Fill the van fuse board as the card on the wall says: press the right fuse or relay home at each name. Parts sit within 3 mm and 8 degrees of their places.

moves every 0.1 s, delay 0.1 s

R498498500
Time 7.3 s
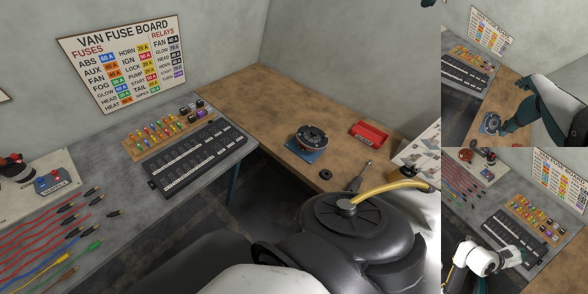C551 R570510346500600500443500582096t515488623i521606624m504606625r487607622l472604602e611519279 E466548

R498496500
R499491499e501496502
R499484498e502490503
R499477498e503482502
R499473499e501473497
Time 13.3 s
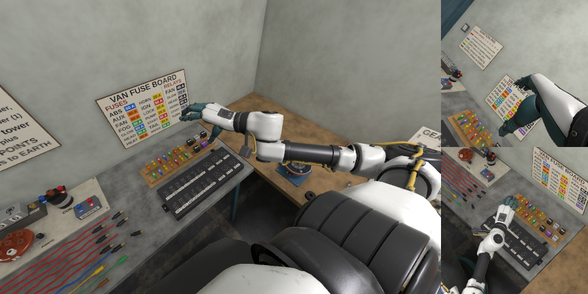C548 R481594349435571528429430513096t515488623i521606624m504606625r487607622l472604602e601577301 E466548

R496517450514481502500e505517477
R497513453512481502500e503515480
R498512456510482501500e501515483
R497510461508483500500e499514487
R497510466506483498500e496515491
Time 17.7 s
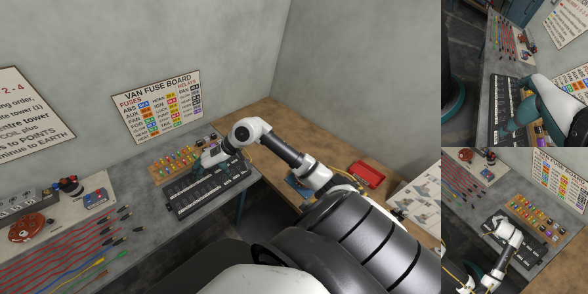C547 R494631337500600500401500490096t515488623i521606624m504606625r487607622l472604602e580605304 E466548

R498499500 B505457573
B505456575
B505457574
B505458571
B505462566
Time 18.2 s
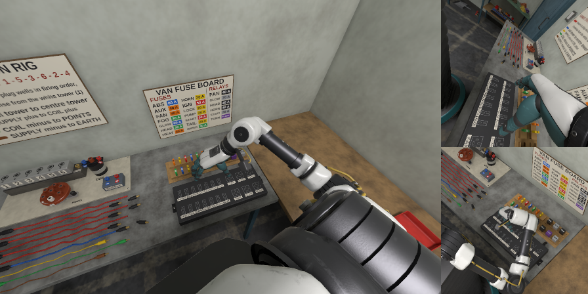C548 R493631336500600500401500490096t515488623i521606624m504606625r487607622l472604602e578605303 E466548

B504466559
B503471549
B502478537
B501486523
B500494510
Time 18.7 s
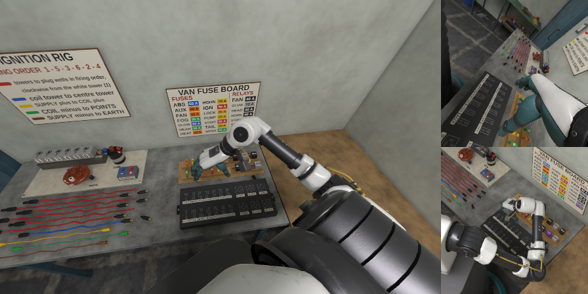C548 R492632336500600500401500490096t515488623i521606624m504606625r487607622l472604602e577606302 E466548

hold
hold
hold
hold
hold
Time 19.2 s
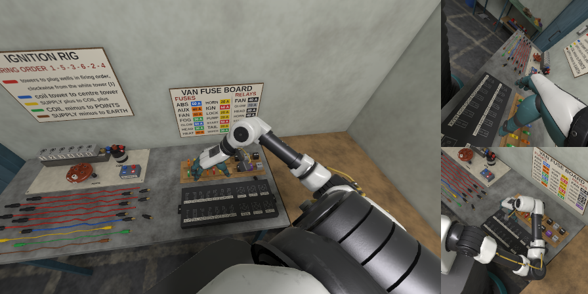C547 R493631337500600500401500490096t515488623i521606624m504606625r487607622l472604602e580605303 E466548

hold
hold
hold
E501501
E512509
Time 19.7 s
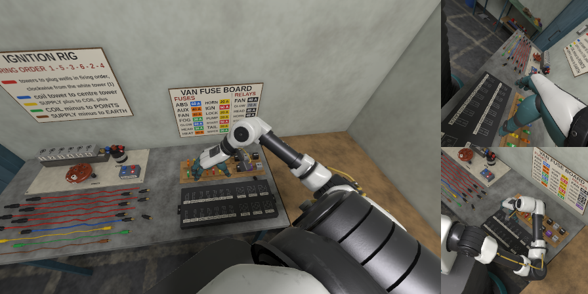C548 R493631336500600500400500490096t515488623i521606624m504606625r487607622l472604602e579605303 E466548

E530522
E541529
E534525
hold
hold
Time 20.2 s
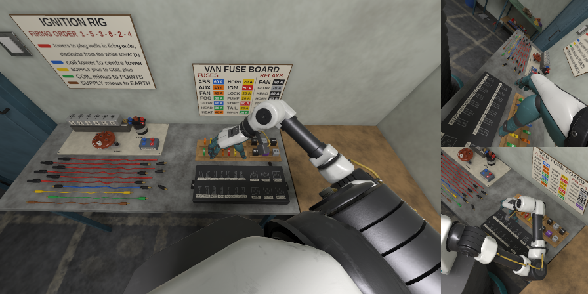C554 R509630338500600500400500506096t515488623i521606624m504606625r487607622l472604602e589603292 E474555

hold
hold
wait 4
Ri501500500m501500500r500484501l500495502
Ri502500500r500456492l502471507
Ri502500500m502500500r502439465l506443491
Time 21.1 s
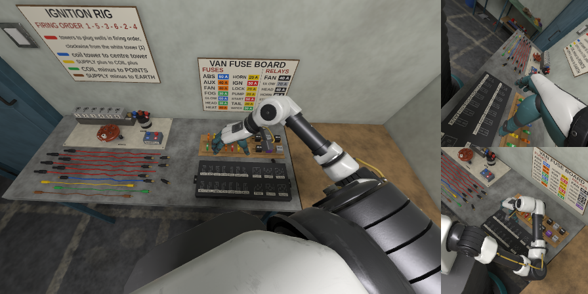C554 R510629338500600500400500506096t515488623i522605624m505606625r487585622l472594607e590603291 E475555

Rr503454448l507443463
Rl504469455
Rr501497482l500493469
Rl500500490
R499499500t500503501i500496501m500496500r500501496l501501495
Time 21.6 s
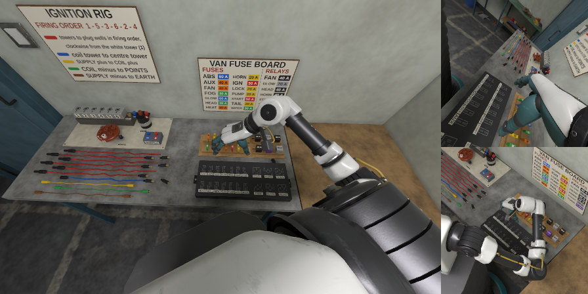C554 R510629338500600500400500506096t515488623i523606624m506606625r490539570l478538562e590603291 E475555

R496503504t500512501i500485501m500488500r500501496
R491507510m500488500
R485513518t500512500i501489500m500488500
R480516524t500511500i501489500m500488500
R478519526t500513500i500488500m500488500
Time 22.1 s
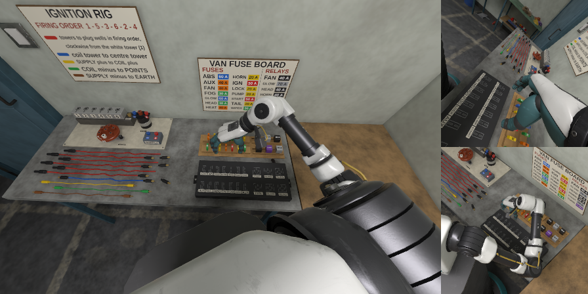C554 R505635345500600500400500507069t515504624i524587626m506589625r490540566l479539559e578611293 E475555

R478519526500499500500t500513500i500489500m500488500
R478519526t500511500i500488500m500488500
R479518526t500510500i500488500m500488500
R479519526t500509500i500487500m500488500
R479519525501499500500t500510500i500494500m500489500
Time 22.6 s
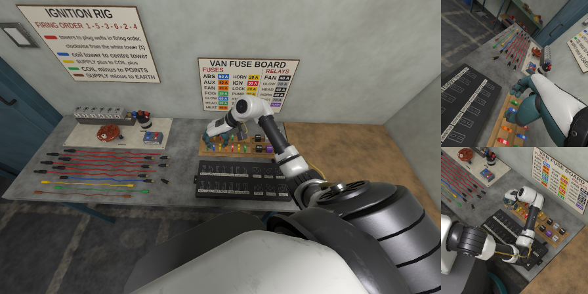C554 R495645359500600499400500505031t515522624i524567626m506569626r490540566l479539559e559617298 E475555

R479519525t500510500i500495500m500495500
R480519524t500500499i500497499
R484521520t500505498i499494498m500496498r500500499l500500499
R488522513t500501500i500499500m500499500r499500500l500500501
R493518506t501508499i499497500m500496499r500500499l500500499
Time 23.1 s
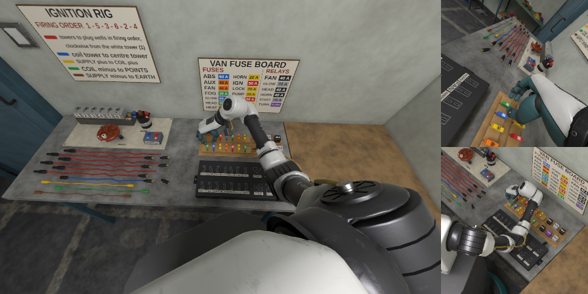C555 R486657370500600499400500504015t515530623i523560625m506562625r490540566l479539559e545615304 E475555

R498513502t501514497i499494499m500494498r500500497l500500497
R500506499t500500501i500502500m500500501r500500501l500500501
R500501499r500500501l500500502
Rm500504501l500500502
hold
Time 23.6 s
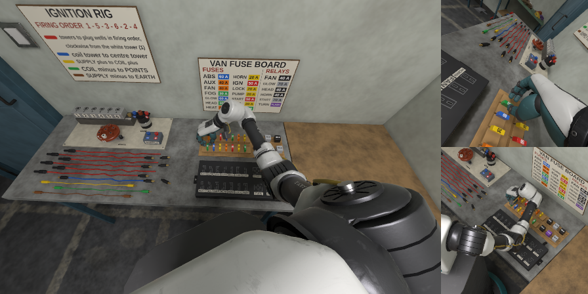C554 R485661371500600500400500505015t515532625i523562625m506562625r490540566l478539560e544615304 E475555

hold
hold
hold
R500498498
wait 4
R500498499
hold
hold
hold
R499505499
R499511499
